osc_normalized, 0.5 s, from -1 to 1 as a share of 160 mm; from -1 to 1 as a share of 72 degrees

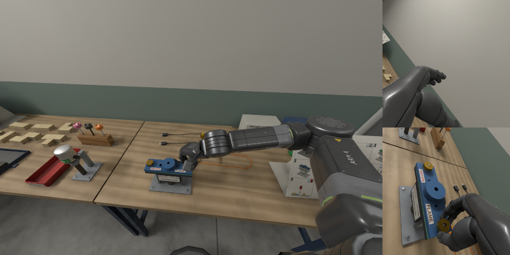R 395 -98 973, 0 0 -100, 87 49 0, 20, tips 14 29 124, 24 65 125, 5 63 124, -10 43 56, -22 42 51. L 332 183 1448, 71 -70 -8, -70 -68 -19, 96, tips 15 12 123, 21 -106 124, 4 -106 125, -13 -107 122, -28 -104 102. Base. Head -15 38. Camera 81 -23 1437, 75 -20 -63, -26 -97 0

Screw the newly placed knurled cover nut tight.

[-0.001, 0.003, 0.004, 0.002, 0.002, -0.715, 0.89, -0.009, -0.041, 0.018, 0.002, 0.027, 0.012, 0.003, 0.015, 0.009, 0.000, 0.000, 0.000, 0.000, 0.000, 0.000, -0.001, 0.004, 0.000, 0.000, 0.000, 0.000, -1.00, 0.000, 0.000, 0.000, 0.000, 0.000, 0.000, 0.000, 0.000, 0.000, 0.000, 0.000, 0.000, 0.000, 0.000, 0.000, 0.000, 0.000, 0.000, 0.000, 0.000]
